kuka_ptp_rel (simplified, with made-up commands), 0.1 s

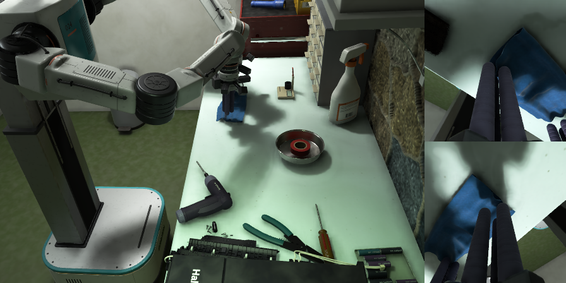R joints 75 13 94 83 40 114 38, 584 48 41, -7 -5 -100, -11 -99 6, 12. L joints 108 36 49 97 -52 -78 -53, 585 210 32, -12 7 -99, 80 -58 -14, 9. Torso joints 736. Camera 690 -1130 808, -12 79 -61, 99 9 -7

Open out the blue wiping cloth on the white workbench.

R: PTP_REL {A1 -0.10, A2 0.57, A3 0.45, A4 0.48, A5 0.12, A6 -0.07, A7 0.33}
R: GRIP(17.3)
L: PTP_REL {A1 0.72, A2 1.47, A3 -0.19, A4 1.76, A5 -2.06, A6 2.47, A7 1.71}
L: GRIP(4.1)
